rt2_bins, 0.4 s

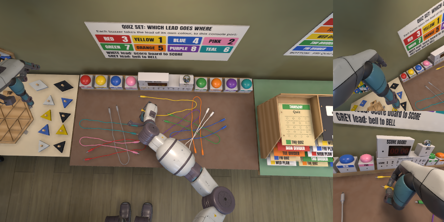R 804 -124 68, 20 38 -90, 89 -46 0, 0, tips 25 43 133, 28 68 136, 9 56 79. L 797 239 530, 0 0 -100, -100 0 0, 83, tips 21 14 152, 22 -126 154, 8 -54 93. Base. Camera 550 -255 1236, 22 0 -98, 2 -100 1

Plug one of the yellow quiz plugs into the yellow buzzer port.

0 128 128 129 128 128 128 255 127 124 129 127 131 130 128 128 128 128 128 128 128 128 128 76 128 128 128 128 128 128 128 128 128 128 128 128
